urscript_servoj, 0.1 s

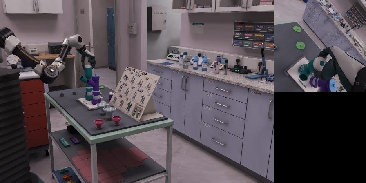R joints 24 38 111 30 -98 22, 490 -409 270, -3 -1 -100, 97 -23 -2, 49, tips 15 13 124, 24 77 125, 6 78 124, -10 43 56, -22 42 51. Torso joints 428. Base. Camera -1045 -1687 613, 84 48 -26, 49 -87 0
servoj([0.4255, 0.6687, 1.9327, 0.5150, -1.7055, 0.3918])
rq_move(124)
set_thumb([0.015, 0.013, 0.124])
set_index([0.024, 0.077, 0.125])
set_middle([0.006, 0.078, 0.124])
set_ring([-0.010, 0.043, 0.056])
set_little([-0.022, 0.042, 0.051])
set_torso([0.428])
set_base([0.000, 0.000, 0.0000])

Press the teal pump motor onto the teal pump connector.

servoj([0.3930, 0.6755, 1.9306, 0.5157, -1.6826, 0.4048])
rq_move(163)
set_thumb([0.018, 0.052, 0.113])
set_index([0.022, 0.057, 0.120])
set_middle([0.005, 0.059, 0.120])
set_torso([0.427])
set_base([0.000, 0.000, -0.0003])
